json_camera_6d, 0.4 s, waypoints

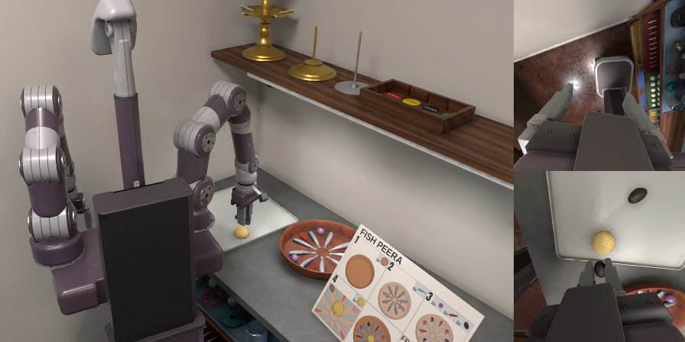R -43 167 1828, -5 88 48, 61 -36 71, 22. L -579 186 1660, -2 88 48, 98 -8 19, 94. Base. Camera 1118, 3 -88 -48
{"right": {"position": [-0.043, 0.167, 1.828], "rotation": [-0.791, -0.327, 0.517, 0.610, -0.356, 0.708], "gripper": 0.022}, "left": {"position": [-0.579, 0.186, 1.660], "rotation": [-0.199, -0.473, 0.858, 0.980, -0.075, 0.186], "gripper": 0.094}, "base": [0.000, 0.000, 0.000]}

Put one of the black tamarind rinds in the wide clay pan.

{"right": {"position": [0.107, 0.205, 1.798], "rotation": [-0.969, -0.148, 0.199, 0.246, -0.455, 0.856], "gripper": 0.019}, "left": {"position": [-0.579, 0.186, 1.660], "rotation": [-0.199, -0.473, 0.858, 0.980, -0.074, 0.186], "gripper": 0.094}, "base": [0.000, 0.000, 0.000]}
